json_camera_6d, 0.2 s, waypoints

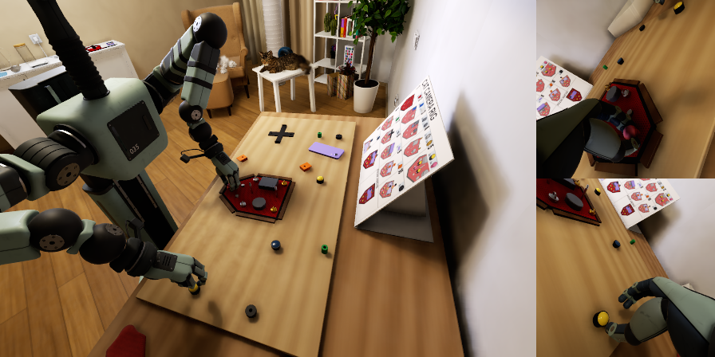R -178 229 564, 11 74 66, 99 -9 -6, 33, tips 13 17 104, 20 62 105, 5 62 105, -8 34 56. L -126 27 836, 11 77 62, -77 -33 55, 11, tips 12 -27 104, 20 -52 105, 5 -51 104, -9 -37 46. Base. Camera 590, -11 -74 -66
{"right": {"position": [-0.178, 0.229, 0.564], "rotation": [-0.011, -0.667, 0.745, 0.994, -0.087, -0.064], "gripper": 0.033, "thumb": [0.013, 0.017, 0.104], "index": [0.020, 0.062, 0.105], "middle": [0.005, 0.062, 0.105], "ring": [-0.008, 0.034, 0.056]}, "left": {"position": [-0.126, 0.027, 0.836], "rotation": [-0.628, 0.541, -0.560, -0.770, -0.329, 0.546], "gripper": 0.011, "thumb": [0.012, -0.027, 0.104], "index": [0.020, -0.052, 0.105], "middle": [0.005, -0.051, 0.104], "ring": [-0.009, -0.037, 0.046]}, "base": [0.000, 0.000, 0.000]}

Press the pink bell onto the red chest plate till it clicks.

{"right": {"position": [-0.178, 0.228, 0.564], "rotation": [-0.011, -0.667, 0.745, 0.994, -0.088, -0.064], "gripper": 0.033, "thumb": [0.013, 0.016, 0.104], "index": [0.020, 0.062, 0.105], "middle": [0.005, 0.062, 0.105], "ring": [-0.009, 0.034, 0.055]}, "left": {"position": [-0.128, 0.022, 0.831], "rotation": [-0.628, 0.541, -0.559, -0.770, -0.330, 0.545], "gripper": 0.011, "thumb": [0.012, -0.025, 0.105], "index": [0.020, -0.053, 0.106], "middle": [0.005, -0.052, 0.104], "ring": [-0.009, -0.037, 0.046]}, "base": [0.000, 0.000, 0.000]}
